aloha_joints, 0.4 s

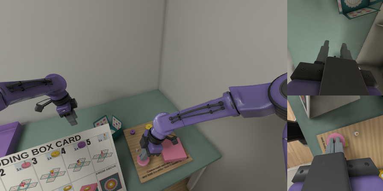R joints 129 26 37 114 -30 -39 -43, 429 -54 80, -5 38 -92, 99 12 0, 5. L joints 128 13 13 66 4 -74 -50, 629 266 148, 2 -6 -100, -97 -24 0, 35. Torso joints 710. Base. Camera 136 -12 640, 79 -12 -60, -15 -99 0
[2.227, 0.233, 0.234, 1.148, 0.066, -1.296, -0.874, 0.37, 2.258, 0.448, 0.654, 1.997, -0.530, -0.677, -0.744, 0.06, 0.710, 0.000, 0.000, 0.000]

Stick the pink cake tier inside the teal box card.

[2.228, 0.234, 0.233, 1.150, 0.065, -1.296, -0.875, 0.37, 1.996, 0.690, 0.955, 1.974, -0.865, -0.949, -0.411, 0.00, 0.710, 0.000, 0.000, 0.000]
